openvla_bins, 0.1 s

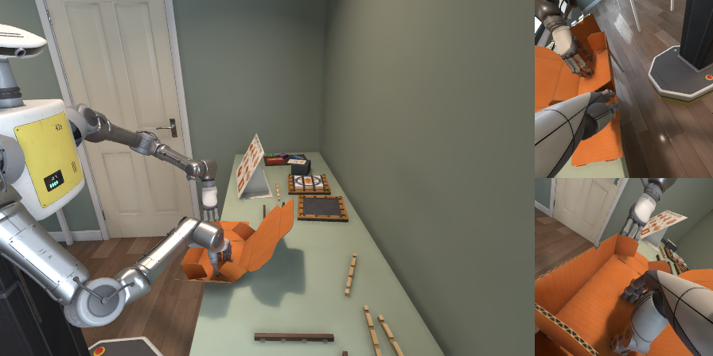R -181 327 1103, 2 92 39, 11 -39 91, 66, tips 12 12 134, 24 93 136, 6 96 135, -11 100 131. L -275 177 1379, -6 74 68, -22 -67 71, 39, tips 31 -105 101, 29 -155 104, 6 -164 113, -19 -157 105. Base. Camera 1524, -2 -92 -39

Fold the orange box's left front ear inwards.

128 128 128 128 128 128 192 128 128 128 128 128 128 128 128 128 128 128 128 138 130 123 128 134 130 94 128 128 128 128 128 128 128 128 128 128 128 128 128 128 128
